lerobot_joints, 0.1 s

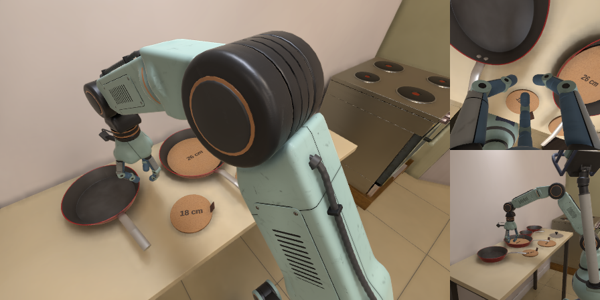R joints -15 18 86 -3 64 104, 493 127 107, 1 0 -100, 3 -100 0, 32, tips 0 -24 147, 21 12 147, -21 12 147. Torso joints 166. Base. Camera 47 162 571, 59 -42 -69, -58 -81 0
{"j1.pos": -14.7, "j2.pos": 18.4, "j3.pos": 86.0, "j4.pos": -3.2, "j5.pos": 64.5, "j6.pos": 104.0, "grip.pos": 23, "thumb_x.pos": 0.0, "thumb_y.pos": -23.8, "thumb_z.pos": 146.7, "index_x.pos": 21.0, "index_y.pos": 11.8, "index_z.pos": 146.7, "middle_x.pos": -20.8, "middle_y.pos": 12.3, "middle_z.pos": 147.0, "t1.pos": 166.4, "forward.pos": 0.0, "left.pos": 0.0, "turn_left.pos": 0.0}

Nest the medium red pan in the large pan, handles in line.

{"j1.pos": -20.4, "j2.pos": 18.9, "j3.pos": 85.3, "j4.pos": -3.9, "j5.pos": 65.1, "j6.pos": 109.9, "grip.pos": 22, "thumb_x.pos": 0.0, "thumb_y.pos": -23.6, "thumb_z.pos": 146.9, "index_x.pos": 21.4, "index_y.pos": 12.5, "index_z.pos": 146.6, "middle_x.pos": -21.0, "middle_y.pos": 12.6, "middle_z.pos": 147.1, "t1.pos": 166.4, "forward.pos": 0.0, "left.pos": 0.0, "turn_left.pos": 0.0}
